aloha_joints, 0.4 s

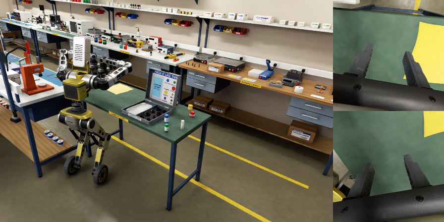R joints 110 22 -86 109 111 -95 24, 345 -30 188, 1 0 -100, 90 -44 1, 51. L joints 126 34 -113 100 119 -84 122, 426 136 187, 0 0 -100, 89 -45 0, 52. Torso joints 316. Base. Camera -1660 -1392 1019, 85 28 -44, 34 -94 5
[2.201, 0.592, -1.972, 1.752, 2.071, -1.471, 2.136, 0.47, 1.911, 0.387, -1.499, 1.901, 1.929, -1.654, 0.424, 0.47, 0.316, 0.000, 0.000, 0.000]

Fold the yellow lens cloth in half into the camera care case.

[2.201, 0.592, -1.972, 1.752, 2.071, -1.471, 2.136, 0.47, 1.911, 0.387, -1.499, 1.901, 1.929, -1.654, 0.425, 0.47, 0.316, 0.006, 0.000, -0.048]
